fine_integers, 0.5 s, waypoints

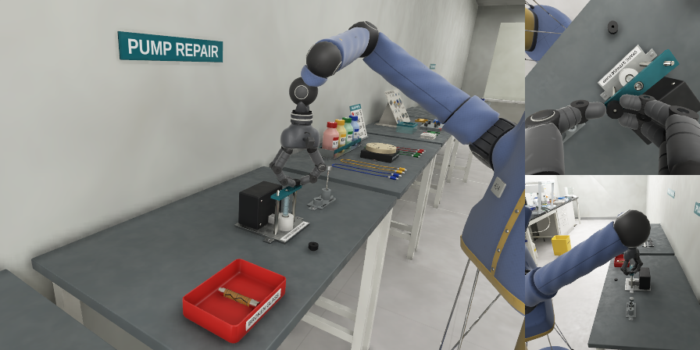R 689 -86 947, -1 0 -100, 96 27 -1, 19, tips 0 -21 157, 15 20 160, -15 20 160. Camera 715 891 1289, 7 -95 -31, -99 -9 4
68856,-8590,94707,-18899,-25003,30,1858,0,-2116,15744,1517,1968,15972,-1517,2016,15997

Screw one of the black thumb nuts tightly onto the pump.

68998,-8717,95030,-10613,-29505,-36,2761,0,-2536,15838,1517,2478,15971,-1517,2422,15975
